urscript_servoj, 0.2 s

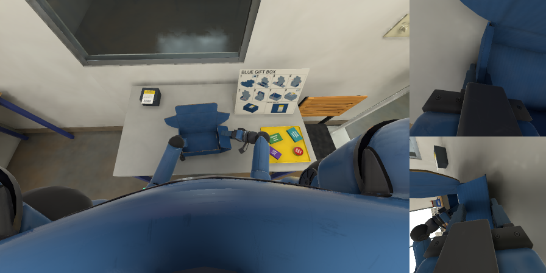R joints 23 -3 78 59 -76 -27, 461 -178 75, 43 72 -54, 0 -60 -80, 59. L joints -21 -5 86 -11 -61 24, 457 110 24, 38 3 -92, 0 -100 -3, 14. Torso joints 795. Base. Head -6 66. Camera 86 -6 918, 41 -4 -91, -11 -99 0
servoj([0.4064, -0.0570, 1.3605, 1.0351, -1.3225, -0.4655]) # right
rq_move(95) # right
servoj([-0.3633, -0.0872, 1.5027, -0.1838, -1.0621, 0.4227]) # left
rq_move(217) # left
set_torso([0.795])
set_base([0.000, 0.000, 0.0000])
set_head([-0.1056, 1.1505])

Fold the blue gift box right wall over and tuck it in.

servoj([0.3069, -0.0947, 1.4485, 0.9668, -1.2453, -0.3733]) # right
rq_move(103) # right
servoj([-0.3841, -0.0887, 1.4545, -0.2435, -1.0032, 0.4730]) # left
rq_move(242) # left
set_torso([0.794])
set_head([-0.1044, 1.1505])
